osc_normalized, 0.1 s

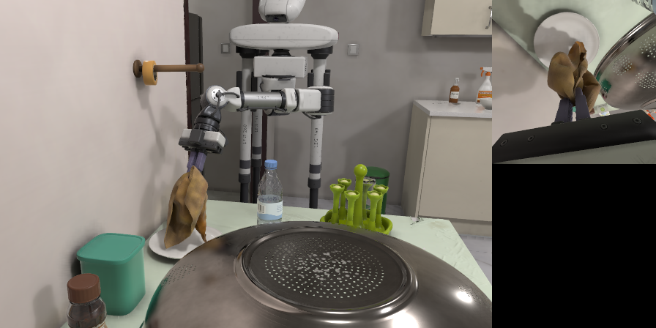R 910 -131 190, 56 -11 -82, 19 98 -1, 7. Camera 1884 212 515, -94 -19 -28, -20 98 1

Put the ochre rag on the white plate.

[-0.003, -0.005, -0.110, -0.008, 0.029, -0.001, 0.91]
